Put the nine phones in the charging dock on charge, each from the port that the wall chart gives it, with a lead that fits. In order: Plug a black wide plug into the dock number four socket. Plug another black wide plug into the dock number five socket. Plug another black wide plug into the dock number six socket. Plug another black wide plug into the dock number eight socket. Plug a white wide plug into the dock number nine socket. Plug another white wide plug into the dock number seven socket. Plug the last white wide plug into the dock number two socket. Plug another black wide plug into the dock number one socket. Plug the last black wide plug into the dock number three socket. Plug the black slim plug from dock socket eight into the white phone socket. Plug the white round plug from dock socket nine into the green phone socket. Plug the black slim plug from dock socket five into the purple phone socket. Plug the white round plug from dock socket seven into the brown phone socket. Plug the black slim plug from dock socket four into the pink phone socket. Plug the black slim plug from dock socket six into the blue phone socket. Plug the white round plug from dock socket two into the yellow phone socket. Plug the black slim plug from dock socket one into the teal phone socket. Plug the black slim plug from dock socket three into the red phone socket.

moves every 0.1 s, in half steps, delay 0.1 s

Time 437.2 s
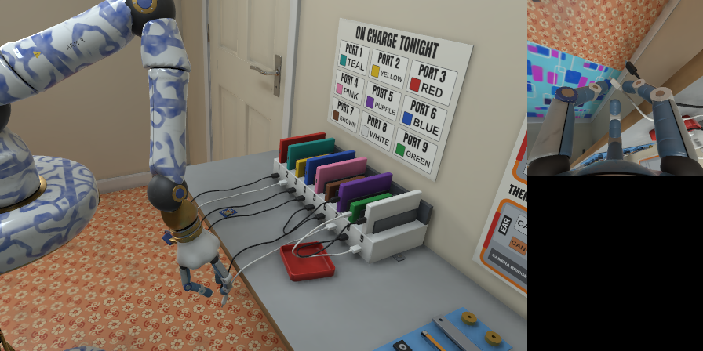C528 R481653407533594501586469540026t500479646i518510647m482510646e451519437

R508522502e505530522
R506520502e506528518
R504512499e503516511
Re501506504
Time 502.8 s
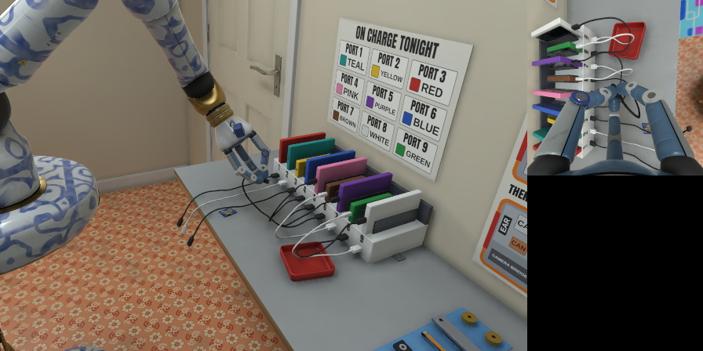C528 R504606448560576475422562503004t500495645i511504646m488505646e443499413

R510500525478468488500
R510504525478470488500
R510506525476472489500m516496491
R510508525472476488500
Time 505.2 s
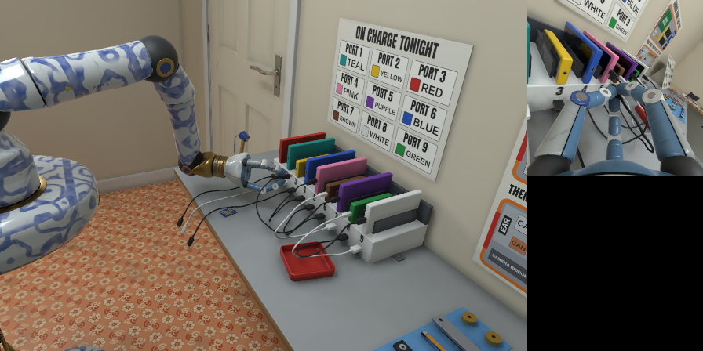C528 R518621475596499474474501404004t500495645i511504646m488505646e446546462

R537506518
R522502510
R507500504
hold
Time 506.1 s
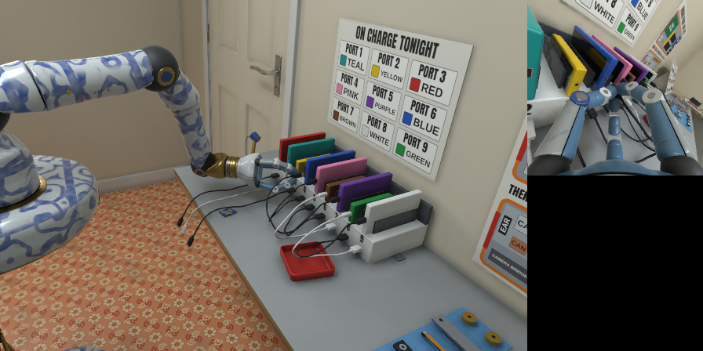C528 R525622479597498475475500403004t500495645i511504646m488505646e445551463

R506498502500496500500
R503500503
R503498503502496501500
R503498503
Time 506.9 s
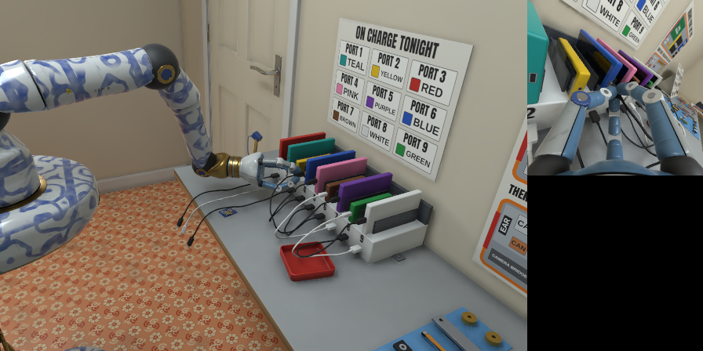C528 R527622480598499480480500402004t500495645i511504646m488505646e446550462

R504500499
R504500499
R504500501
R504502501
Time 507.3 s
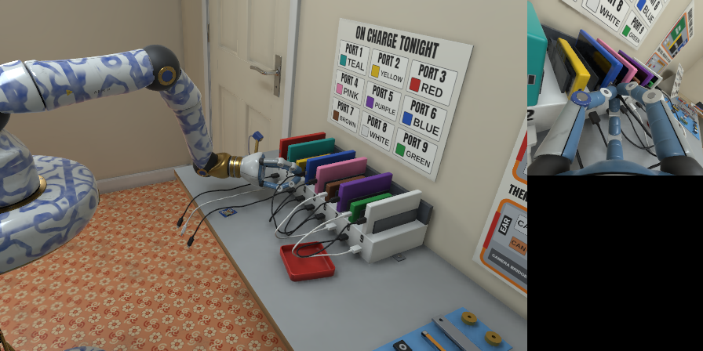C528 R527622480598499480480500402004t500495645i510505646m488506646e447550461

R504502499
R504500501m520495489
R506500502
hold
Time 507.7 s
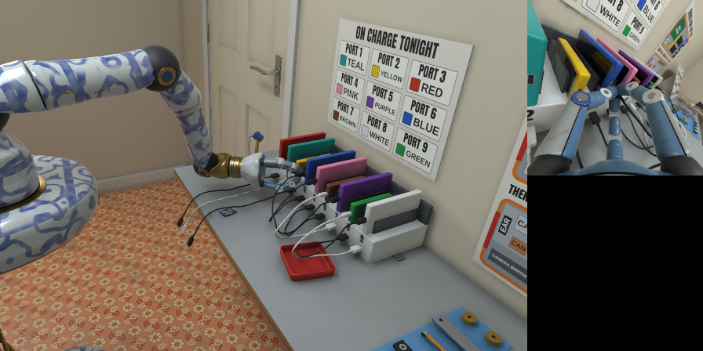C528 R528622480598499480480500402004t500496645i510505646m488506646e447550461

R506500502
hold
hold
R502500501t500501499
R500500500
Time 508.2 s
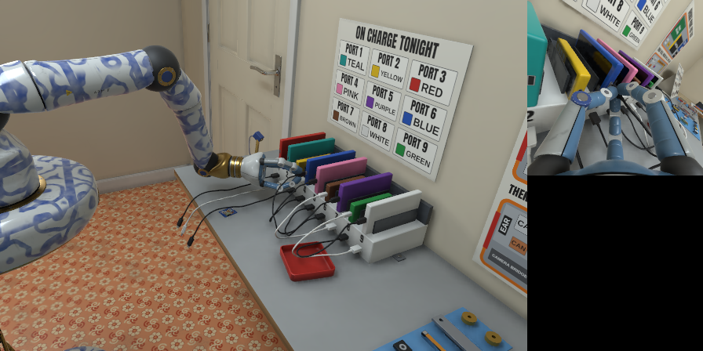C528 R528622480598499480480500402004t500496645i511505646m488507646e447550461

R498500499
R499498498
R499498498
hold
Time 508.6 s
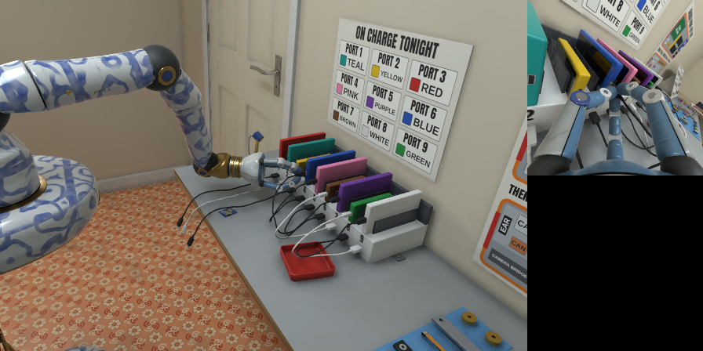C528 R527622480598499480480500402004t500495645i511505646m488506646e446550462

hold
R501500502
hold
R502498501
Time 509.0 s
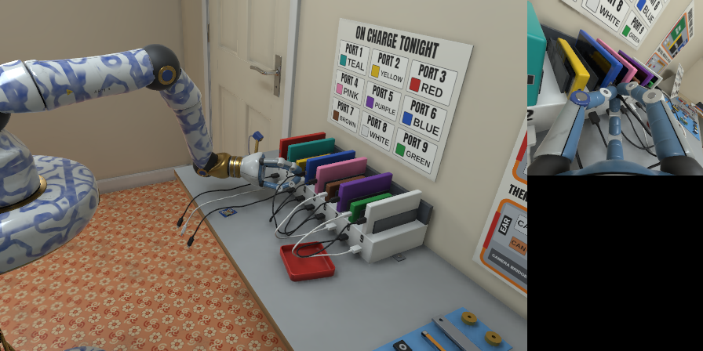C528 R527621480598499480480500402004t500495645i511505646m488506646e446550462

R504498501
hold
R506500502m519494489
R506500502
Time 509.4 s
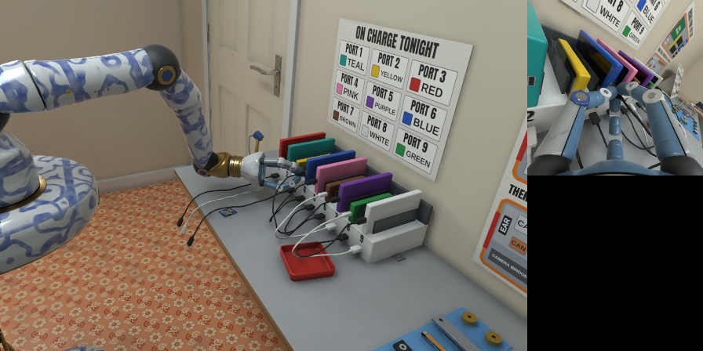C528 R528621480598499480480500402004t500495645i511505646m488506646e446550462

hold
hold
Rt500503498i476494485m522492486
R506500502t500504499i475493485m523492486
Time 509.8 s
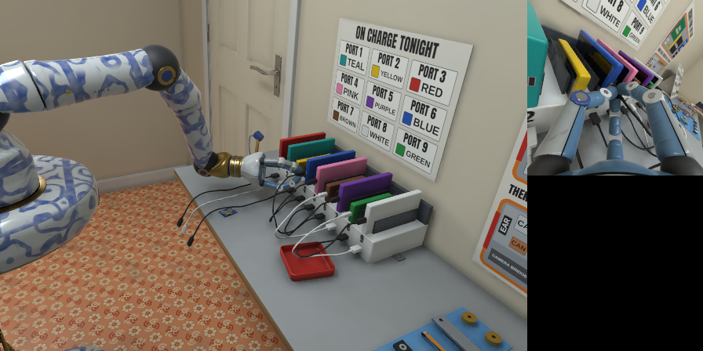C528 R528621480598499480480500402004t500496645i511505646m488506646e446550462

Rt500504498i475494485
R507500504
R509500504
R512500503t500503499
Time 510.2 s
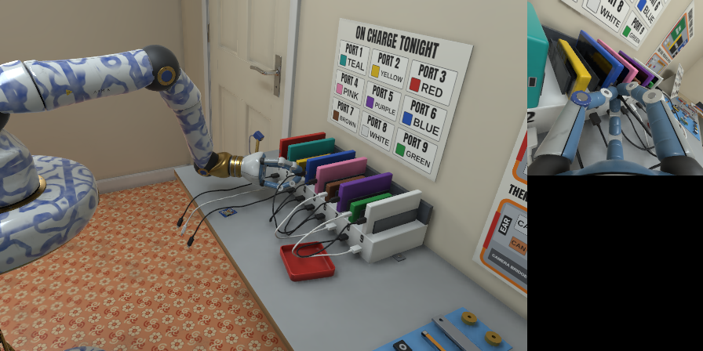C528 R528621481598499480480500402003t500496644i511505646m488506646e446550462

R510500503
R510500503
R510500503
R510500503
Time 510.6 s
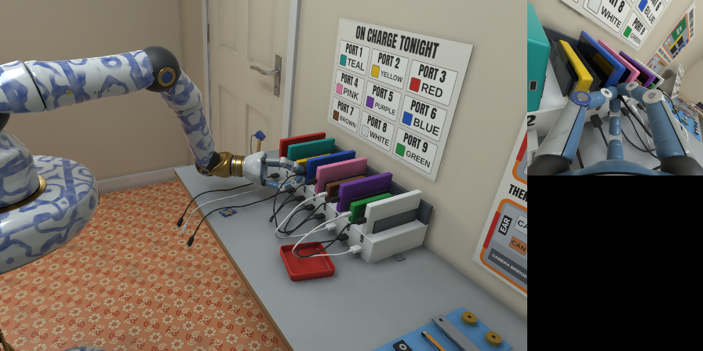C528 R529621481598499480480500402003t500496645i510505646m488506646e446551462

hold
hold
R506500500t500510494i466487474m532486475
R502500499t500511493i470486477m529486478
R502500499t500504498i488496494m511495494
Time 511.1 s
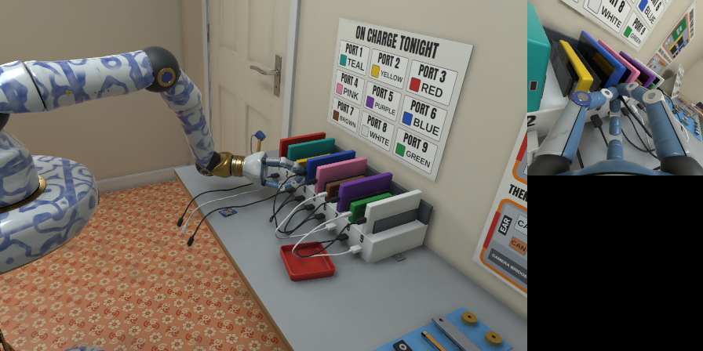C528 R529621481598499480480500402002t500498644i510505646m488506645e446551462

Rt500499500i500501500m500501500
Rt500498500i501502500m499501500
Rt500497500i501501500m499501500
Rt500497501i501501500m499501500
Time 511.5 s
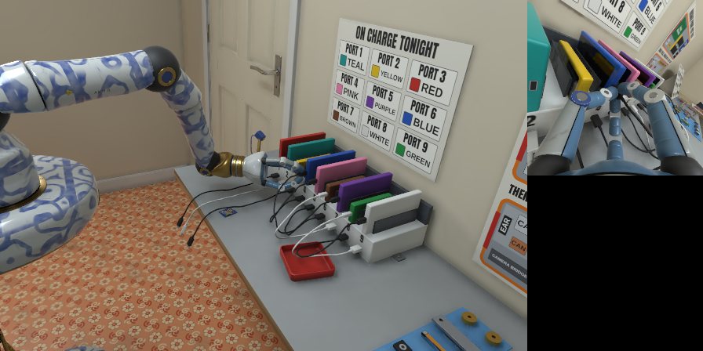C528 R529621481598499480480500402006t500496644i512506647m486508646e446551462

Rt500497501i502501500m499501500
Rt500498500
hold
R496500501t500495501i499500500
R491500502t500494501m501500500
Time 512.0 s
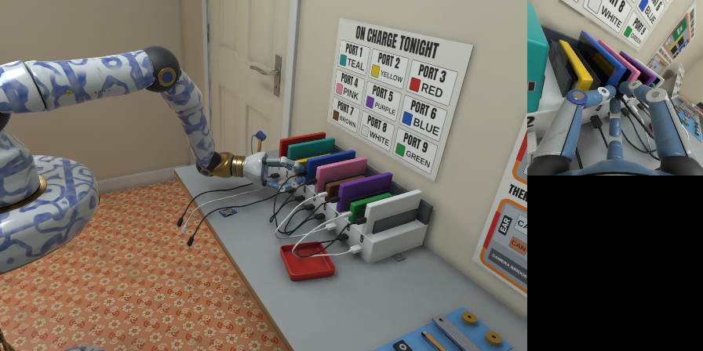C528 R529622481598499480480500402011t500492644i514507647m485509646e446551462

R484498504t500494501m502499500
R480498507t500494501i502501500m500500501
R475500508m499500500
R473500509
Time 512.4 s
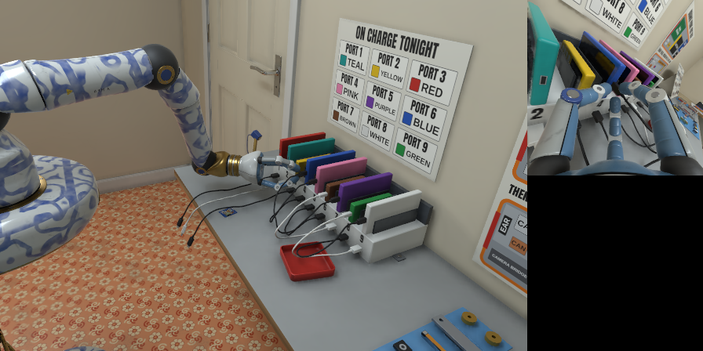C528 R526621482598499480480500402016t500484646i514508647m486508647e445550463

R475500508i501501500
R481498508e498496501
R489500503
hold
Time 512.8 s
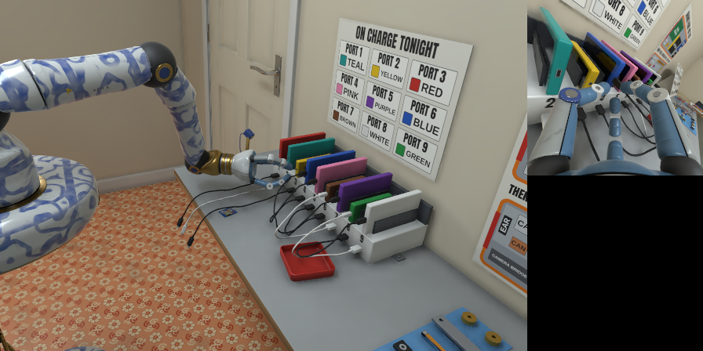C528 R521621484598499480480500402019t500483646i515509647m485508646e444549464

R500500500
hold
hold
R484488500
R467476500t500496500i502502500m497502500
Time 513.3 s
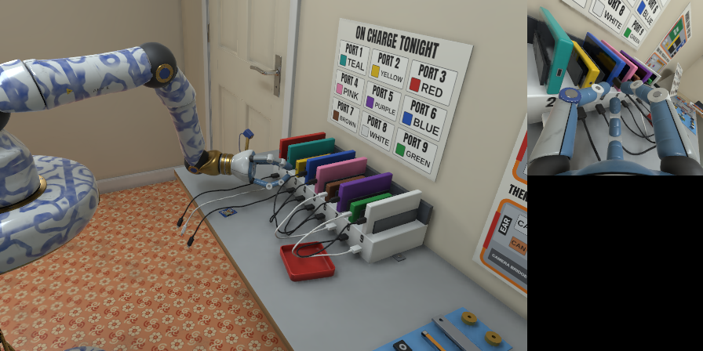C528 R521621484598499480480500402019t500483646i515509647m485508646e444549464

R453462496i503502500
R449454491
R446446484e489440493
R450446478e490442489
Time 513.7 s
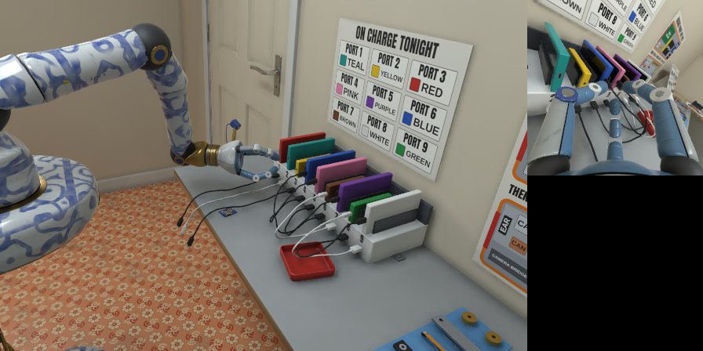C528 R510613482598499481481500402026t500479646i518511647m482510646e442540465

R460454479e490450489
R469464485
R484480492
R495492497
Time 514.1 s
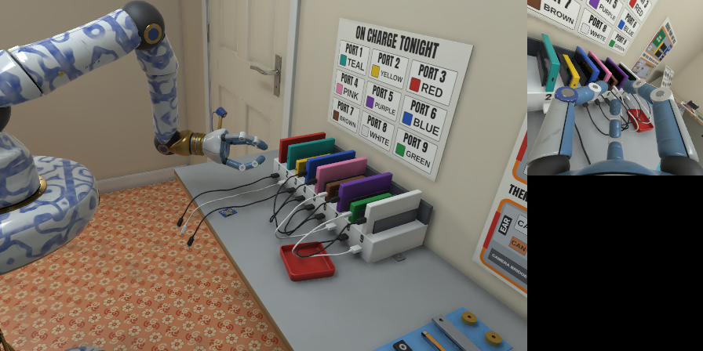C528 R502604479598499481481500402026t500479646i518511647m482510646e440529463

hold
hold
R501500498
R498502493501504502500
R494508482505508505500e495494503
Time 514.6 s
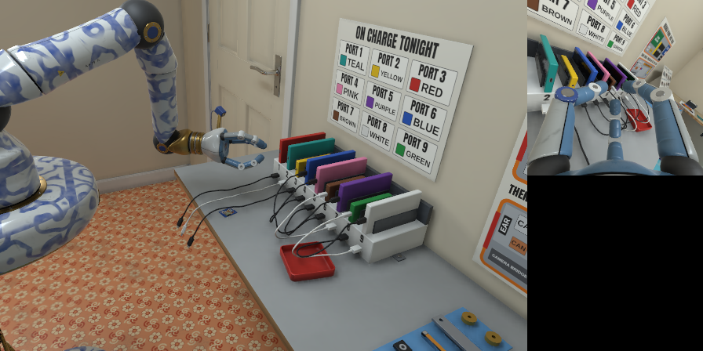C528 R502604478598499480480500402026t500479646i518511647m482510646e439529463

R492514469510514511500e493490502
R487518455513520514500e489482501
R479524441518528517500e485478502
R467528429522536518500e482474504
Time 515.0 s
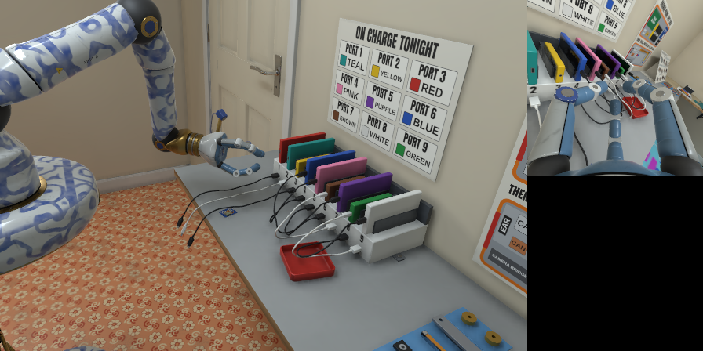C528 R500608470595508469468505405026t500479646i518511647m482510646e438526463

R455530420528544518500e481470503
R438532413535552517500e475464502
R422534411542560515500e473462501
R402534416547568510500e469458498
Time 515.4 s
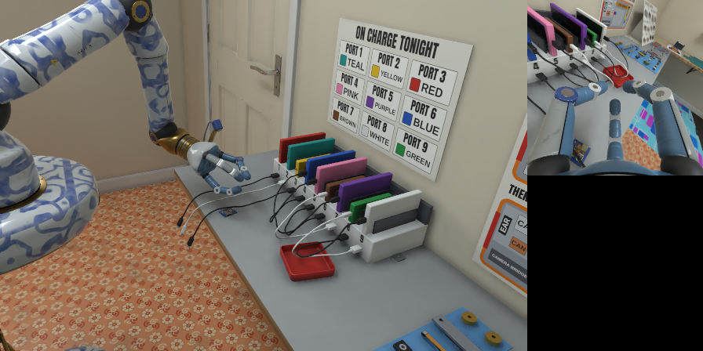C528 R489615452578529445439518423026t500479646i518511647m482510646e434520464

R387534427552578506500e468456496
R376534444558586501500e467454493
R369534465560594493500e465454491
R368532490561600487500e464454488
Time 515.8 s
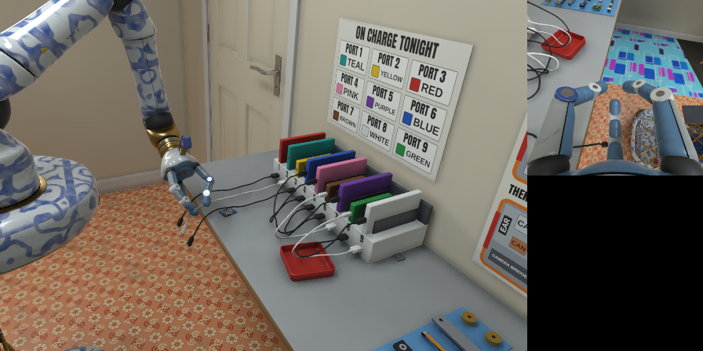C528 R464623437541556428410538478026t500479646i518511647m482510646e427511463

R373530518561604481500e465454484
R389526543561608475500e468454481
R411520561560612470500e469456477
R438512577558612468500e468456473
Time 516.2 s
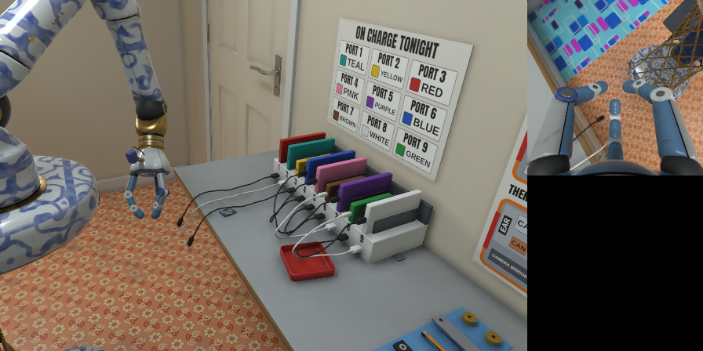C528 R437630442502582443433543560026t500479646i518511647m482510646e418502461

R463502583554612467500e470460471
R489492582552610468500e470462471
R511484575548606467500e473464470
R529476563544600468500e477468471
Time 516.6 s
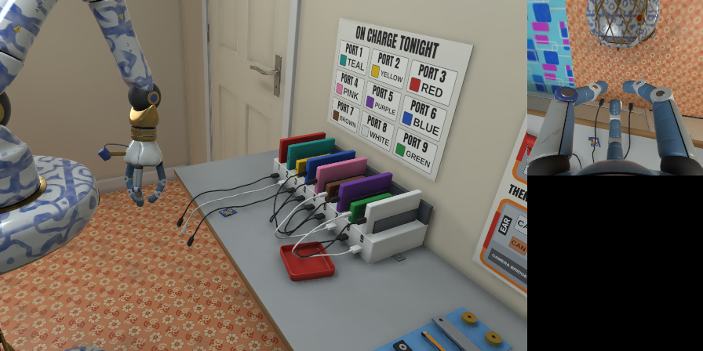C528 R431630460494598481509519598026t500479646i518511647m482510646e410494457

R539472548539594471500e479472472
R545468533534586474500e481476472
R545468518529576477500e482478475
R542470507525564478500
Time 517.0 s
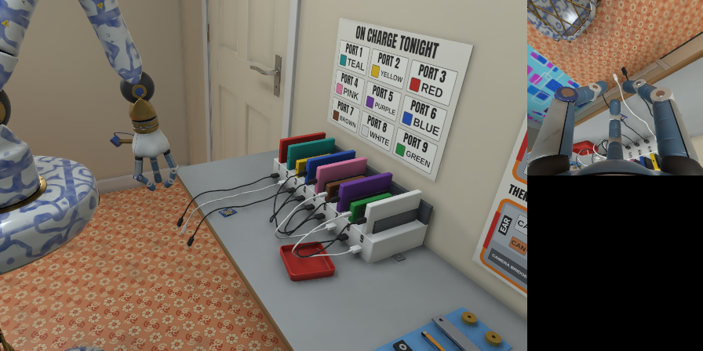C528 R438625470509600504564491576026t500479646i518511647m482510646e405488452

R535474499519554482500
R528478495514542487500
R520484495509530490500
R511490497506518493500
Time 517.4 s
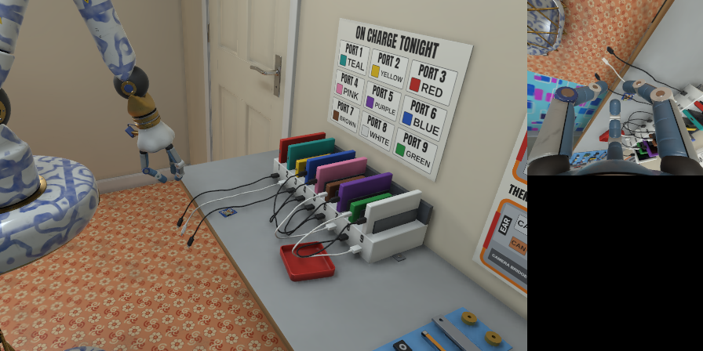C528 R447619470526596511587472540026t500479646i518511647m482510646e403485448

hold
hold
hold
R497516497
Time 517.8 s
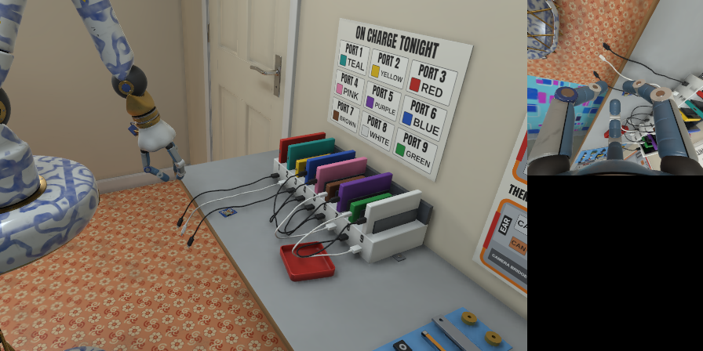C528 R448618470529595511589469534026t500479646i518511647m482510646e402484447

R494534492498500499500
R494550492
R493560496
R492564498
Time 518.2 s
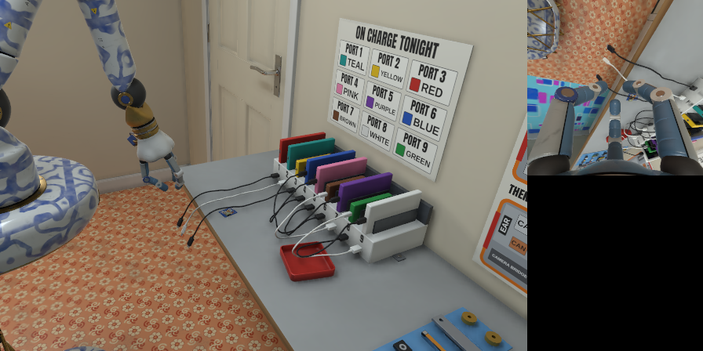C528 R447626469529595510589469535026t500479646i518511647m482510646e410487448

R492564498
R492554498
R495542497
R497524497
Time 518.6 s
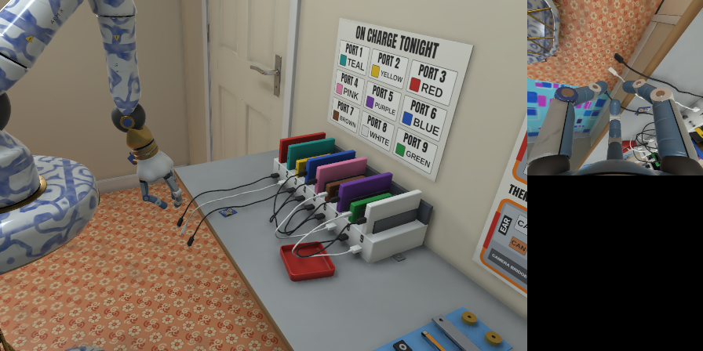C528 R445639468529595510589469535026t500479646i518511647m482510646e423498452

hold
R500500500
hold
hold
R504510501498504499500t500502499i497498499m502499499
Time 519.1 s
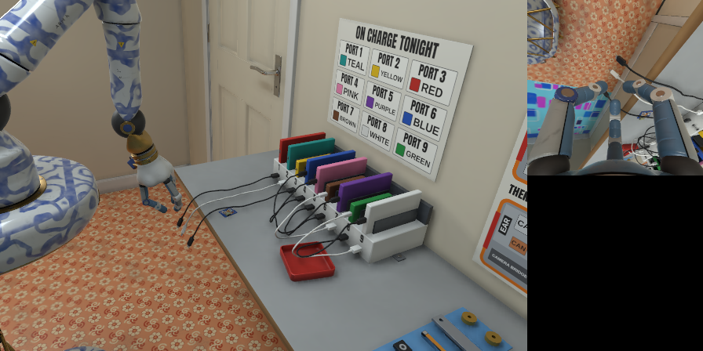C528 R445641468529595511589469535026t500479646i518511647m482510646e426500453

R507522504496508499500t500505498i493496497m507496497
R511530507494510500500t500501500i498499499m502499500
R513534506492512500500t500504499i494497498m505497498
R513530506492512500500t500498502i503502502m497502502
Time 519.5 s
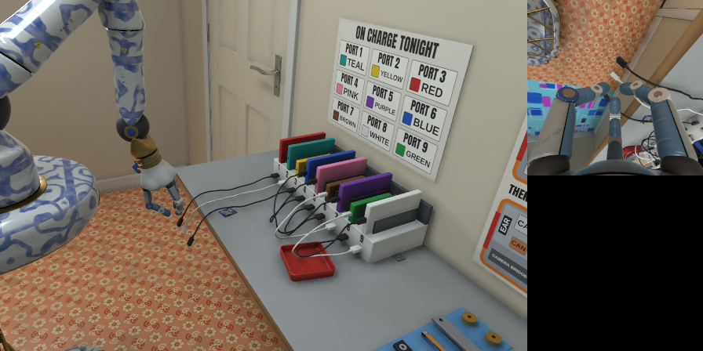C528 R447646469529595506590470531019t500482645i514508645m485508645e426504457

R509524506494510498500t500498501i504502502
R505514503
hold
hold
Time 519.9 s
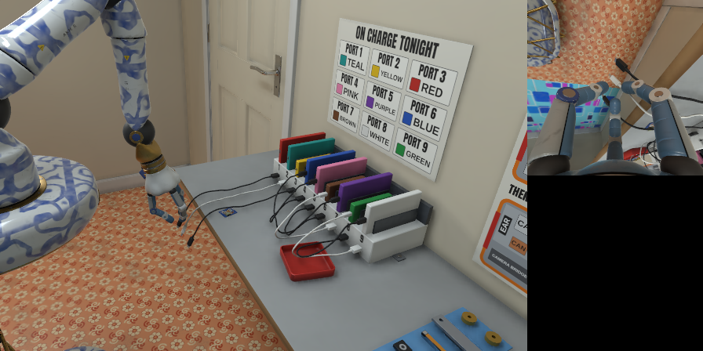C528 R449651469530595500592471526023t500480646i517510647m483510647e424510464

hold
hold
R499506502497502497500e496508509
R499512502495504495500e490516520
R501518502495506495500e487522527
